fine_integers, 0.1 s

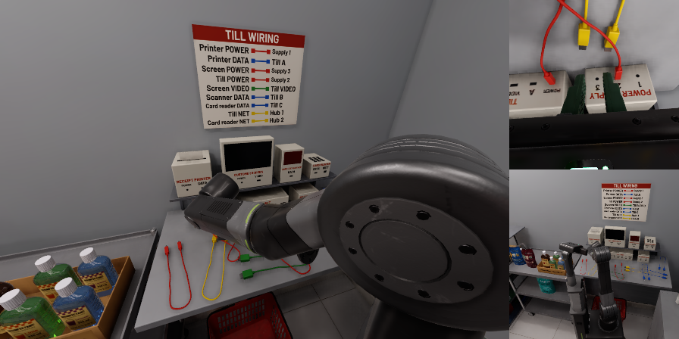R 16 560 1008, 13 51 -85, -97 24 0, 22. Base. Head 60 24. Camera -125 82 1426, 46 79 -41, 86 -51 0
1642,55958,100849,-16441,21030,4672,2172,0,0,0,10408,4190

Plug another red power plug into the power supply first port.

5877,52577,101211,-16632,21037,4521,2172,5,12,-1,10385,4203
